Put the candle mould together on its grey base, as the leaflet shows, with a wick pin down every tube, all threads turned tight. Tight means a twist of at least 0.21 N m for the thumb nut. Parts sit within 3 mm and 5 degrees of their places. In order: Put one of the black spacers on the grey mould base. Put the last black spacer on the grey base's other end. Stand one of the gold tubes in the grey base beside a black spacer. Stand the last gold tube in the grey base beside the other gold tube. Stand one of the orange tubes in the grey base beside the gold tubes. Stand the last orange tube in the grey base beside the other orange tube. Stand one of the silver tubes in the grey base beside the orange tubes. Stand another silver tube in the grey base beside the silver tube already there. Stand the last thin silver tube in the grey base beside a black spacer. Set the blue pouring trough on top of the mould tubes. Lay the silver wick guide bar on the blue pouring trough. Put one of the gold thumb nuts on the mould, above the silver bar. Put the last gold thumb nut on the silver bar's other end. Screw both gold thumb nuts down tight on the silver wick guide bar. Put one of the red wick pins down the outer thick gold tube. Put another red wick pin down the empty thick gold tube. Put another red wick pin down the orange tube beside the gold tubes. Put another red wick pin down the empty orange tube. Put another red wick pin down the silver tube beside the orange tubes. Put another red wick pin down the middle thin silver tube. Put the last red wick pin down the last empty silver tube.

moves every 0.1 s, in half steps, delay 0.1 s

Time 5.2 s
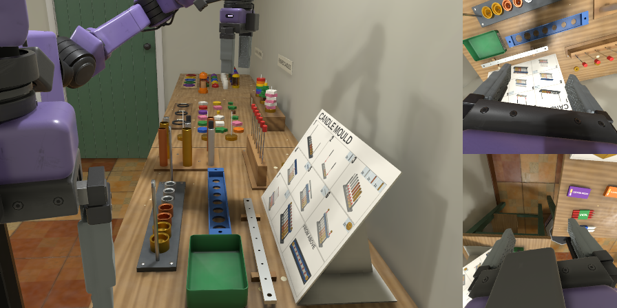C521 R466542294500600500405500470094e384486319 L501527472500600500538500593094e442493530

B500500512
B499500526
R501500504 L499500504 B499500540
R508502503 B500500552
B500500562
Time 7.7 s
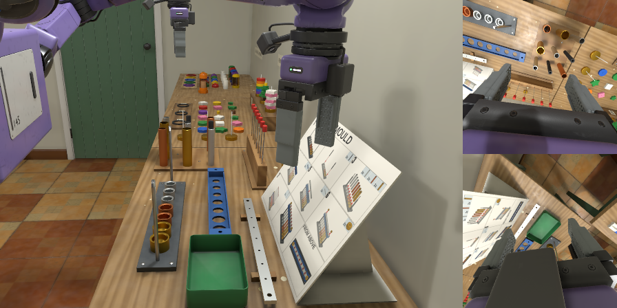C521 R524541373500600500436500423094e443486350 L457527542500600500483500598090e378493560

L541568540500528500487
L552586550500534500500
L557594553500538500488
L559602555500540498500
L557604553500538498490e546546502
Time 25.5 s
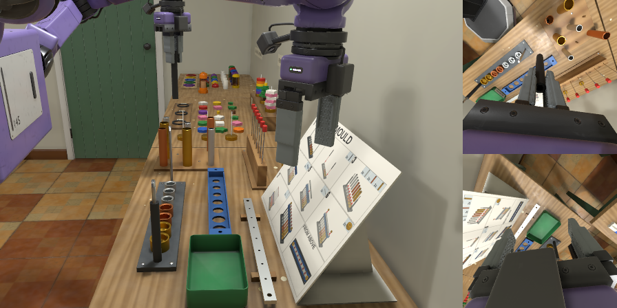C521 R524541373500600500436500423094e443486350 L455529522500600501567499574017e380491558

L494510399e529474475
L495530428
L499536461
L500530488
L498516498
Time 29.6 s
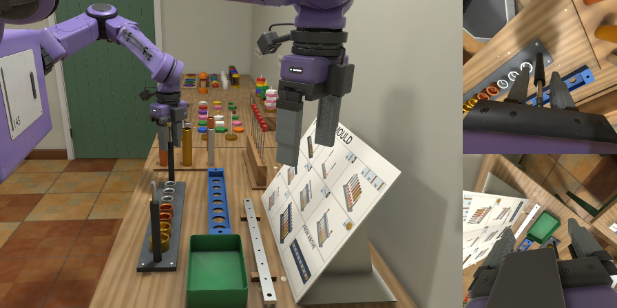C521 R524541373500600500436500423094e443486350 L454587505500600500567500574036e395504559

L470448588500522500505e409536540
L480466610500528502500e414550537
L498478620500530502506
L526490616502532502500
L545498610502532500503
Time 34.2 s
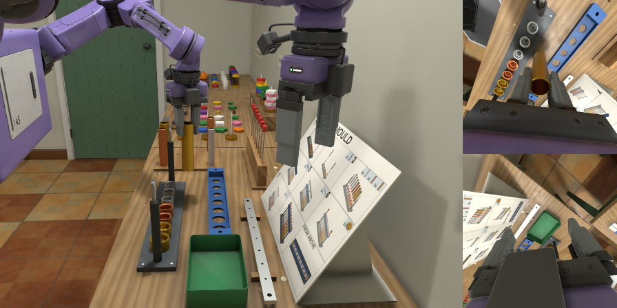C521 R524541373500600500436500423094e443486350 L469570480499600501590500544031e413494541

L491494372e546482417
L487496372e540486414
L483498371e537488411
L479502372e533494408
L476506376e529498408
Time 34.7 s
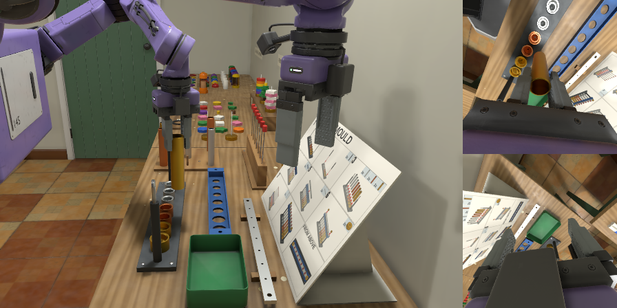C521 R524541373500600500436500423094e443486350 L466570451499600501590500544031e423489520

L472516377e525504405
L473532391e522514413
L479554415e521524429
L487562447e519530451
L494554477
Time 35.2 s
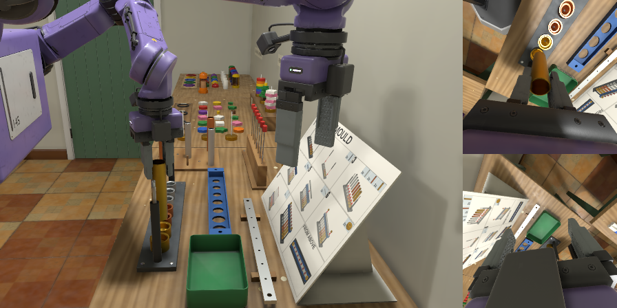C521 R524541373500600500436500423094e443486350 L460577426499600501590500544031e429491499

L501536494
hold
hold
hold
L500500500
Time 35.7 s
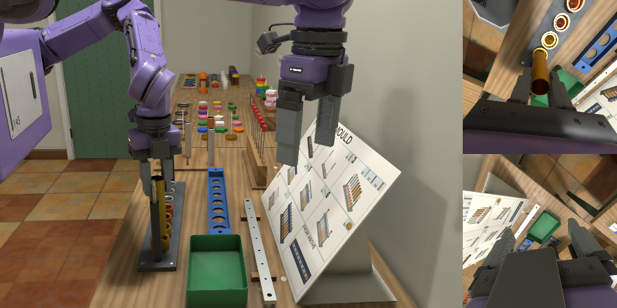C521 R524541373500600500436500423094e443486350 L460583424500600500590500544031e431495496

L500502502
L500506502
L499508504
L500510502
L500512502
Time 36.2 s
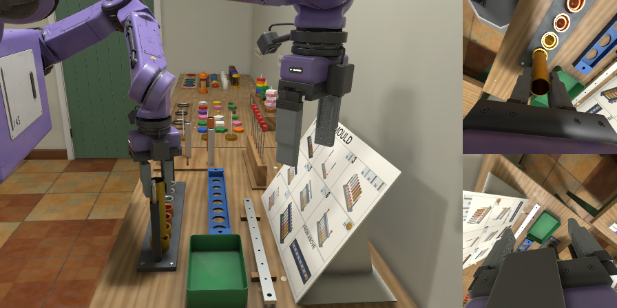C521 R524541373500600500436500423094e443486350 L460584425500600500590500544031e431495496

L500512502
L500512502
L500510500
L500512500
L500512500
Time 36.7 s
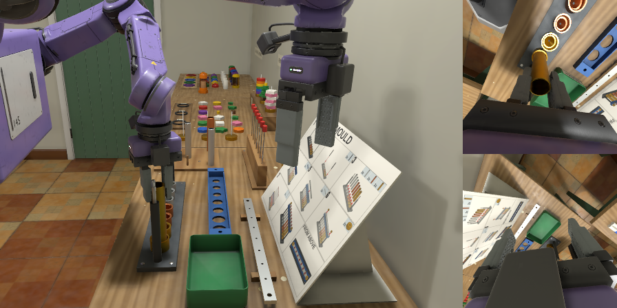C521 R524541373500600500436500423094e443486350 L460587425500600500590500544031e432496495

L500512500
L500510500
L500510500
L500508500
hold
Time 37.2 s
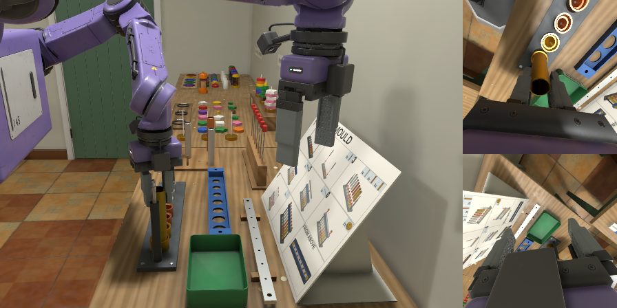C521 R524541373500600500436500423094e443486350 L460590425500600500590500544031e433497495

hold
hold
L502500500
hold
hold
hold
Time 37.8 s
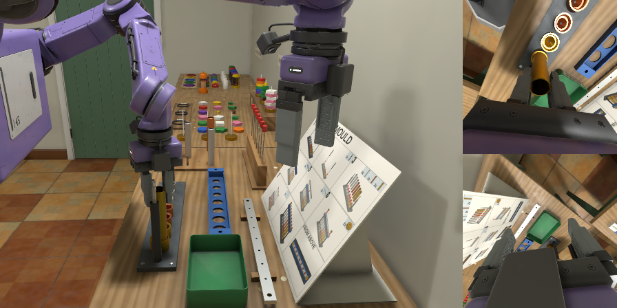C521 R524541373500600500436500423094e443486350 L460590425499600500590500544031e433498495

L500500500500500498515
hold
hold
hold
hold
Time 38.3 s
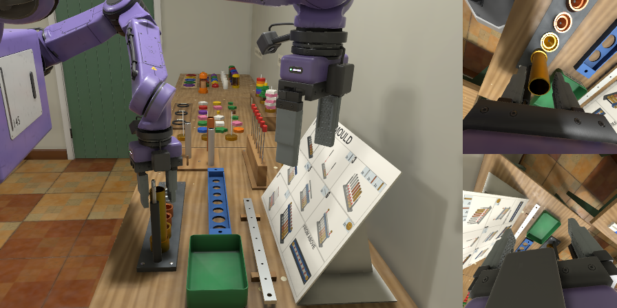C521 R524541373500600500436500423094e443486350 L460590425500600500590500544046e432497494

L498492500
L498480502
L496452509
L496426522
L491416549e473456558
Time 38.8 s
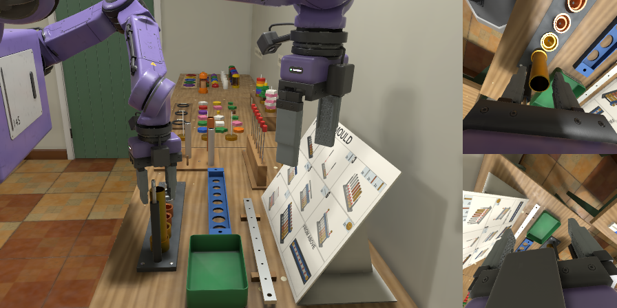C521 R524541373500600500436500423094e443486350 L460586425500600500590500544046e431495495

L488424579e466460583
L483442605e461466603
L482458621500500502503e454474609
L481474627e449484611
L481486629e443496610
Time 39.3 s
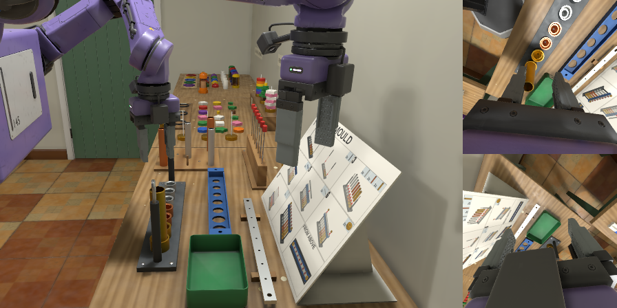C521 R524541373500600500436500423094e443486350 L457570443501600500590500544046e423486515

L479492628e440506607
L479496628e434512604
L480496631e427518599
L481498629e422526594
L481498629502500500503e417534588
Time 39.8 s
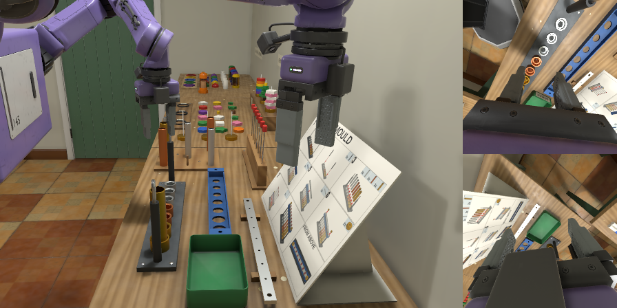C521 R524541373500600500436500423094e443486350 L453568473500600499590500544049e409487540

L481498629e412540582
L478498630e409548573
L478498630e407554564
L480498631e408562556
L481500629e412568547
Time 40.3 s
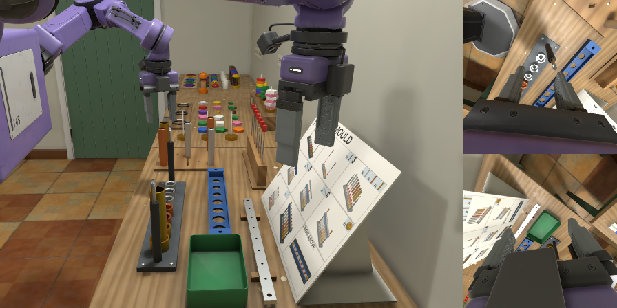C521 R524541373500600500436500423094e443486350 L449567502501600499590500544052e388497559

L481500629e416572538
L478500630502500502503e422574528
L478504630e429580522
L480508631
L481520629504500501500
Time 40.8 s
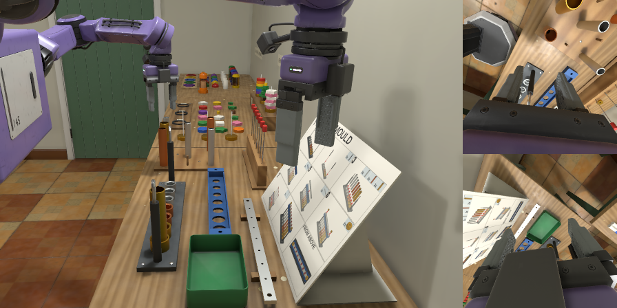C521 R524541373500600500436500423094e443486350 L444566532500600499590500544055e368514568

L481530625
L483550607
L487566583
L491566551
L496554524
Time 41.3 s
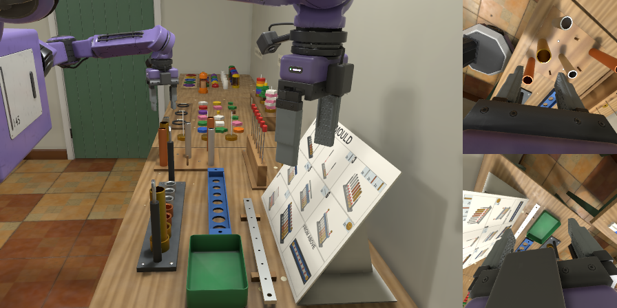C521 R524541373500600500436500423094e443486350 L441574557500600499590500544055e358529568

L499532508
hold
hold
hold
L498510500
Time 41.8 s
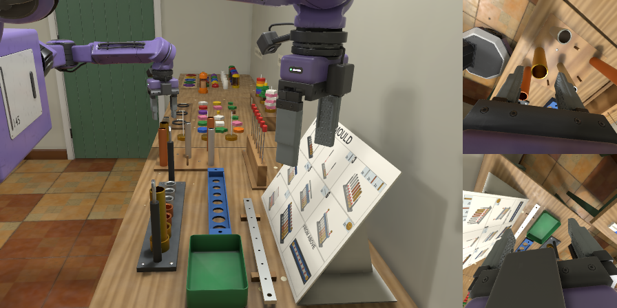C521 R524541373500600500436500423094e443486350 L440582560500600500590500544055e357531568

L498522500
L498540500
L498552500500500500487
L500548500
L500538500
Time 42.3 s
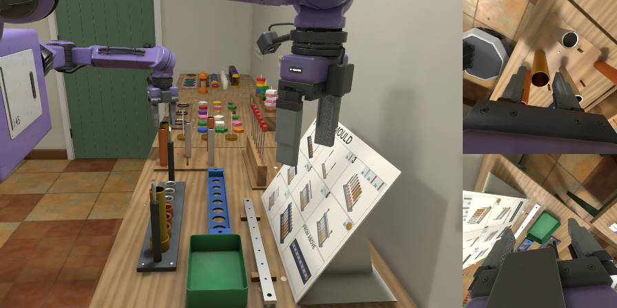C521 R524541373500600500436500423094e443486350 L440589560500600500590500544042e356532568

L500520500
hold
hold
hold
L500498500500500500478
hold
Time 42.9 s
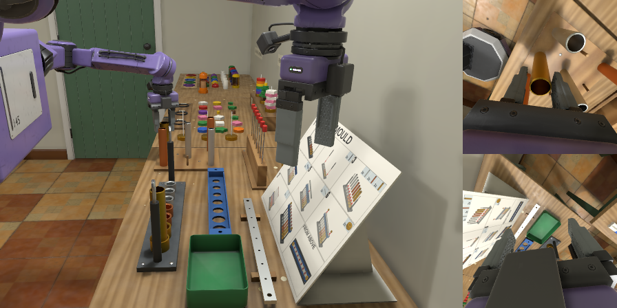C521 R524541373500600500436500423094e443486350 L440593560500600500590500544042e357532568

L500500500
L500500500
L500492500
L500480500
L502456498
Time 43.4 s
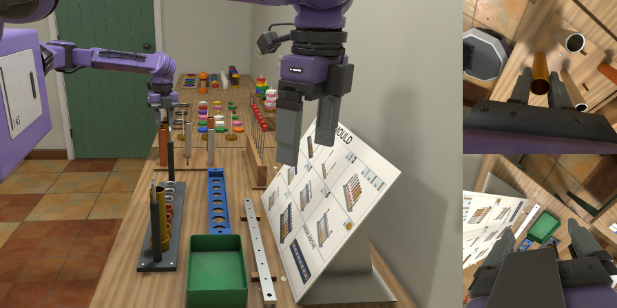C521 R524541373500600500436500423094e443486350 L440592560500600500590500544031e357532568

L503428496
L520416481
L549424456
L574446430
L587464414
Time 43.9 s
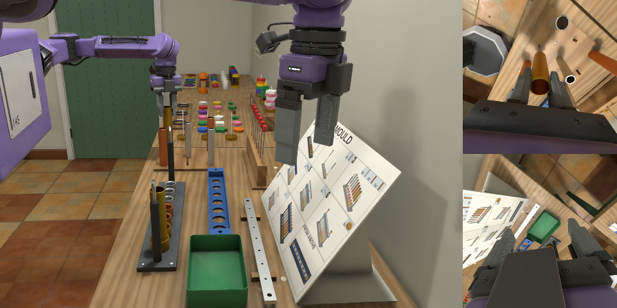C521 R523541373500600500436500423094e443486350 L445577556500600500590500544031e361526569

L589480404
L585486400
L579492392
L571496389e598452451
L564498384e593464448
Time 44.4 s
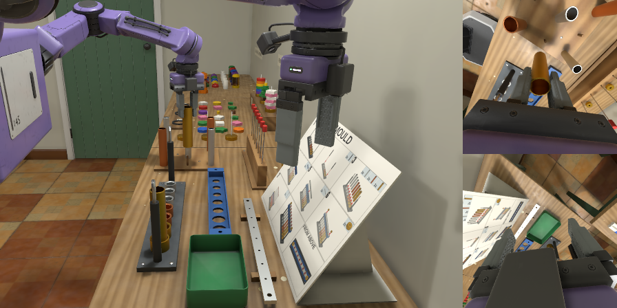C521 R524541373500600500436500423094e443486350 L465573533499600501590500544031e385503562

L558500381e588470443
L549498377e583472438
L537500373e575474434
L526498371e567478433
L516498369e561480432
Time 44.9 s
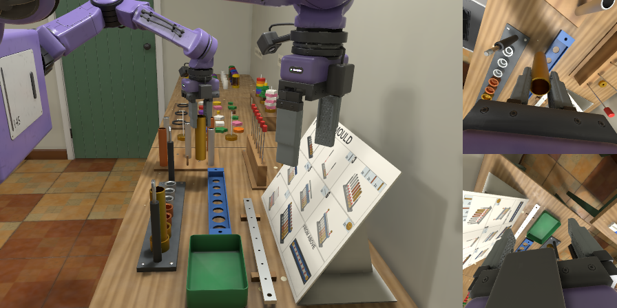C521 R524541373500600500436500423094e443486350 L476572505499600501590500544031e406495548

L506500369e553482432
L495500369e547482429
L483500369e540482428
L475500371e533482429
L466500372e529482428
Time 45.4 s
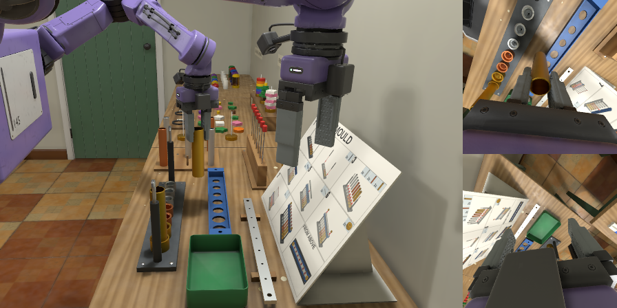C521 R524541373500600500436500423094e443486350 L476572475500600501590500544031e418490531

L458502374e525484427
L451506379
L444510382
L446522395
L451536410
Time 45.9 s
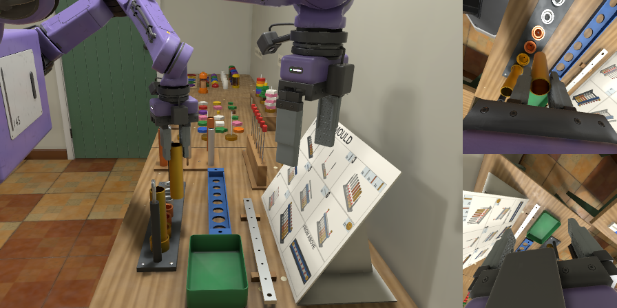C521 R524541373500600500436500423094e443486350 L465574446500600501590500544031e424486513

L464546439e519514453
L481546470
L493534493
hold
hold
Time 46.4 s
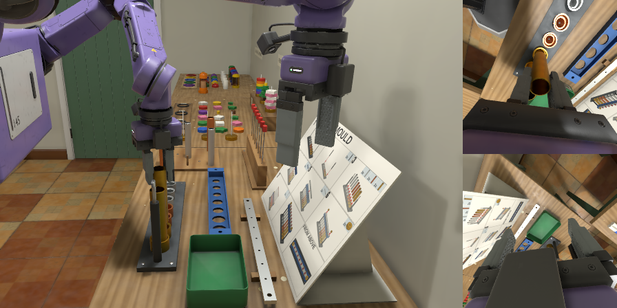C521 R524541373500600500436500423094e443486350 L459583436500600500590500544031e427488503

hold
hold
hold
L502502500
L500504500
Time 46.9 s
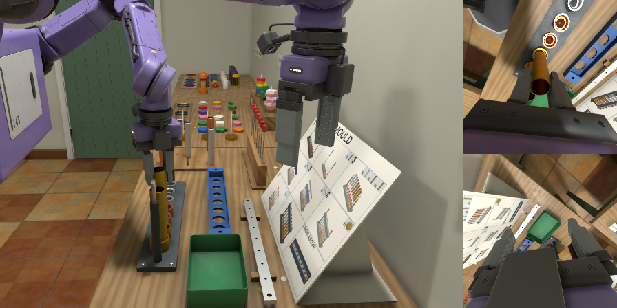C521 R524541373500600500436500423094e443486350 L459583436500600500590500544031e427488503

L500508500
L500510500
L500512500
L500512500
L500512500
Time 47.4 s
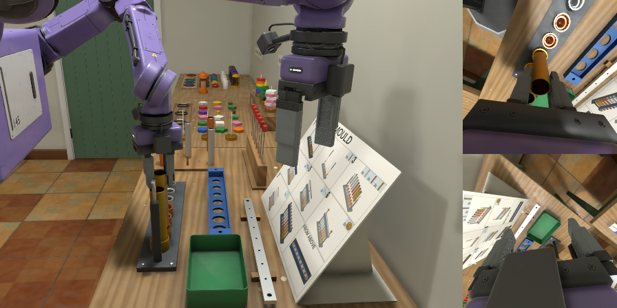C521 R524541373500600500436500423094e443486350 L459585436500600500590500544031e428489502

L500510502
L498510502
L498512500
L500514500
L500512500
